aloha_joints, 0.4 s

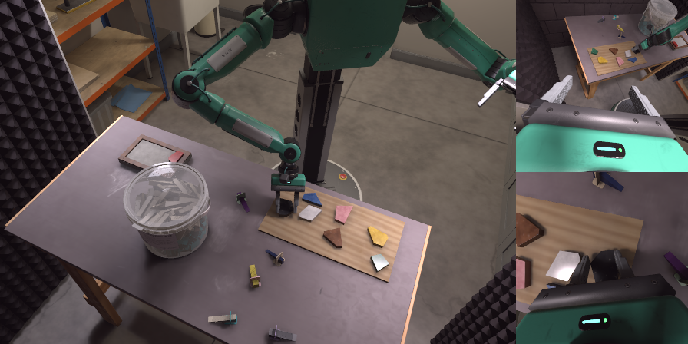R joints 68 55 -105 114 -149 63 91, 551 -288 37, 48 -9 -87, -19 -98 0, 47. L joints 33 51 -1 112 -84 89 -24, 556 317 386, 34 -70 -62, -88 -47 5, 110. Torso joints 813. Base. Camera 1322 -503 1149, -65 10 -76, 15 99 0
[0.568, 0.893, -0.024, 1.952, -1.463, 1.557, -0.425, 1.00, 1.191, 0.964, -1.833, 1.988, -2.606, 1.101, 1.596, 0.43, 0.813, 0.000, 0.000, 0.000]

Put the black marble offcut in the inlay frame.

[0.568, 0.893, -0.024, 1.954, -1.463, 1.557, -0.423, 1.00, 1.211, 1.081, -1.769, 2.131, -2.549, 1.275, 1.731, 0.40, 0.813, 0.000, 0.000, 0.000]
